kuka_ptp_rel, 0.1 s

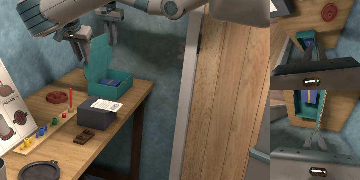R joints 54 0 -14 47 -4 -96 76, 801 -246 197, 10 -26 -96, 93 37 0, 24. L joints 57 27 -73 83 72 -56 -19, 694 27 186, 20 -51 -84, 93 37 0, 24. Torso joints 930. Base. Camera -275 875 575, 58 -72 -37, -76 -65 6

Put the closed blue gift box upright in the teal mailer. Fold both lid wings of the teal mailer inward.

R: PTP_REL {A1 -0.12, A2 -0.09, A3 0.00, A4 -1.23, A5 -0.08, A6 1.33, A7 0.18}
L: PTP_REL {A1 -0.44, A2 -0.29, A3 -0.47, A4 -1.02, A5 0.10, A6 0.97, A7 -0.72}
